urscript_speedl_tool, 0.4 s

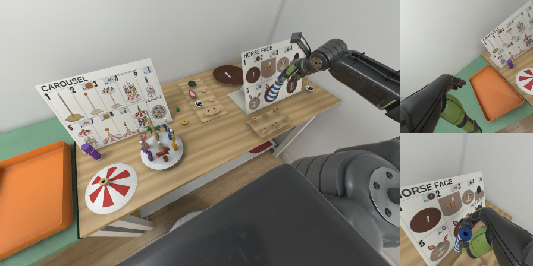R 357 384 566, -32 92 24, 60 0 80, 25, tips 15 26 124, 23 65 125, 6 67 125, -10 42 56, -22 41 51. L -571 189 -31, 0 100 -1, 48 -1 -88, 96, tips 15 12 123, 21 -106 124, 4 -106 125, -13 -107 122, -28 -104 102. Base. Head -29 54. Camera 587, 0 81 58, 100 0 0

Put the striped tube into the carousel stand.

speedl(in_tool([0.150, -0.173, -0.040, 0.26, -0.01, -0.63]), a=5) # right
rq_move(228) # right
set_thumb([-0.002, 0.000, 0.000]) # right
set_index([0.000, 0.000, 0.000]) # right
set_middle([0.000, -0.002, -0.002]) # right
set_ring([0.000, 0.000, 0.000]) # right
set_little([0.000, 0.000, 0.000]) # right
speedl(in_tool([-0.001, -0.001, 0.000, 0.00, 0.00, 0.00]), a=5) # left
rq_move(0) # left
set_thumb([0.000, 0.000, 0.000]) # left
set_index([0.000, 0.000, 0.000]) # left
set_middle([0.000, 0.000, 0.000]) # left
set_ring([0.000, 0.000, 0.000]) # left
set_little([0.000, 0.000, 0.000]) # left
set_base([0.000, 0.000, 0.000])
set_head([0.00, 0.00])
